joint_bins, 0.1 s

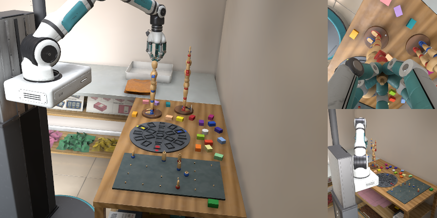R joints -64 43 68 -1 68 72, 358 594 321, 2 -1 -100, 99 -14 2, 11, tips 0 -14 146, 12 -4 146, 8 11 146, -8 11 146, -13 -4 146. Torso joints 723. Base. Camera 810 -1036 790, -21 89 -41, 96 26 6

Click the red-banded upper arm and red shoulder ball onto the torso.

128 128 128 128 128 128 0 128 128 128 128 128 128 128 128 128 128 128 128 128 128 128 128 128 128 128
